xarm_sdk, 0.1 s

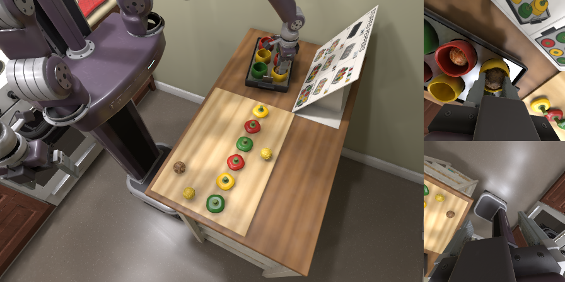R 158 -360 316, 0 -1 -100, -74 -67 0, 94. L 495 462 84, -1 0 -100, 48 -88 0, 37. Base. Camera 628 -365 846, -27 42 -86, 89 45 -6
right.set_servo_cartesian([158.0, -360.0, 316.2, 179.9, -0.5, -47.9])
right.set_gripper_position(850)
left.set_servo_cartesian([494.7, 461.7, 84.1, -180.0, 0.5, 28.6])
left.set_gripper_position(338)
base.move(0.0, 0.0, 0.0)

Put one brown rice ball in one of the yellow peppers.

right.set_servo_cartesian([157.7, -360.1, 316.2, 180.0, -0.5, -47.9])
left.set_servo_cartesian([494.4, 461.3, 84.1, -180.0, 0.5, 28.6])
left.set_gripper_position(307)
